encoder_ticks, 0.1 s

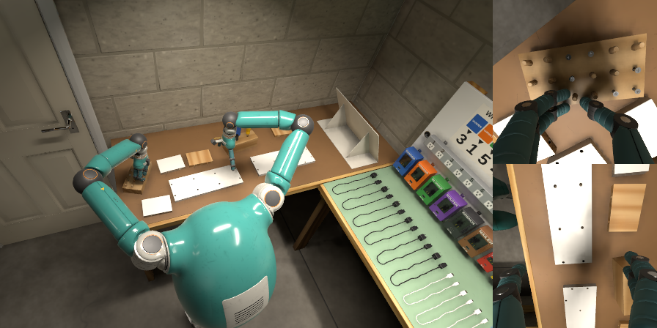R joints 148 84 -117 120 116 -78 63, 412 -246 174, 1 -1 -100, 99 -13 1, 126, tips 0 -81 142, 12 79 144, -12 80 144. L joints 118 49 -98 84 -75 78 10, 556 132 55, -1 7 -100, 70 -71 -5, 13, tips 0 16 145, 12 -15 146, -12 -15 146. Torso joints 430. Base. Camera -363 252 1234, 50 -40 -77, -50 -85 12
3732,3006,722,3415,3365,1162,2762,126,0,-81,142,12,79,144,-12,80,144,3388,2611,934,2998,1192,2930,2163,13,0,16,145,12,-15,146,-12,-15,146,430,0,0,2048

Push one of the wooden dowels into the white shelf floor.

3732,3006,722,3415,3365,1162,2762,126,0,-82,142,12,79,144,-12,80,143,3385,2611,933,3000,1189,2926,2164,14,0,16,145,12,-15,147,-12,-15,147,430,0,0,2048
